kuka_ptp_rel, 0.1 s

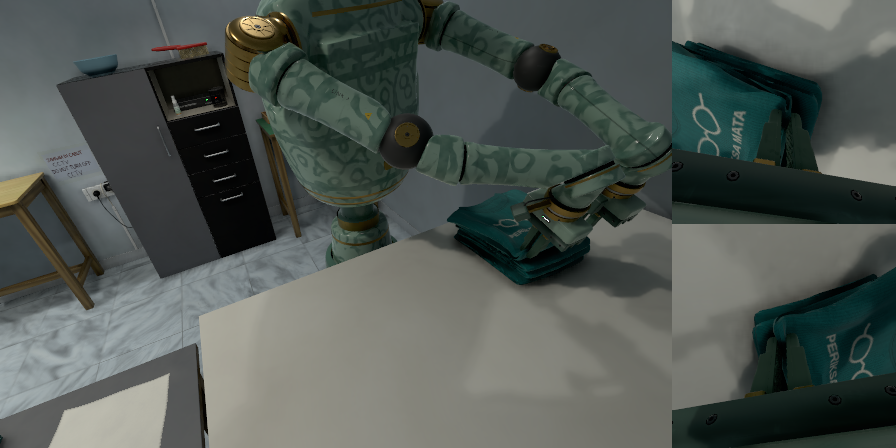R joints 60 -15 -52 31 88 -114 3, 467 41 840, -33 10 -94, -89 30 35, 8. L joints 72 11 -89 42 118 -110 -41, 510 173 838, -34 11 -93, 88 -31 -36, 8. Torso joints 379. Base. Camera 671 -589 1311, -68 51 -53, 66 74 -14

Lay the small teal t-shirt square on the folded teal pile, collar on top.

R: PTP_REL {A1 0.07, A2 -0.05, A3 0.01, A4 -0.21, A5 -0.02, A6 0.10, A7 -0.16}
R: GRIP(7.1)
L: PTP_REL {A1 0.00, A2 -0.12, A3 0.01, A4 -0.23, A5 -0.01, A6 -0.01, A7 -0.10}
L: GRIP(4.5)
